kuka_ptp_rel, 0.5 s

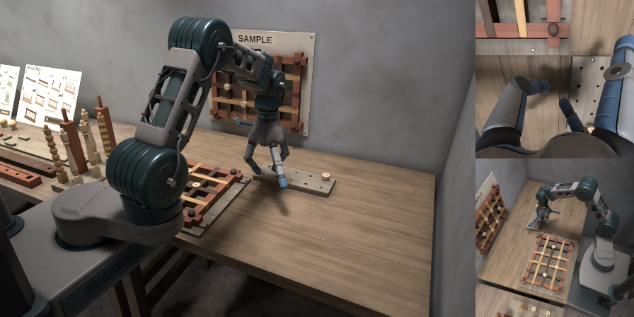R joints 73 -71 33 93 -1 54 37, 532 -168 884, -1 1 -100, 79 -62 -1, 32, tips 0 -26 158, 124 0 138, 0 25 157, -124 0 138. Torso joints 574. Base. Camera -240 -611 1410, 71 51 -48, 56 -82 -3

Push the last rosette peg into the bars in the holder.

PTP_REL {A1 -10.47, A2 21.45, A3 13.66, A4 -23.52, A5 -0.10, A6 9.87, A7 -10.87}
